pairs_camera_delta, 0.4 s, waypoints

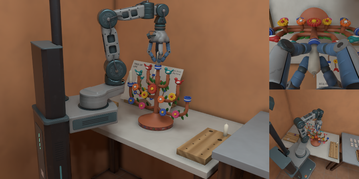R 132 -170 1621, -2 95 30, -9 -30 95, 23, tips 0 -21 157, 21 0 158, 0 21 158, -21 0 157. Base. Camera 712, 2 -95 -30

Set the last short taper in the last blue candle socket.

position x=+0 y=-14 z=-4 grip=+7 thumb thumb_x=+0 thumb_y=-3 thumb_z=+0 index index_x=+3 index_y=+0 index_z=+0 middle middle_x=+0 middle_y=+4 middle_z=+0 ring ring_x=-5 ring_y=+0 ring_z=+0 | base forward=+0 left=+0 turn_left=+0.0
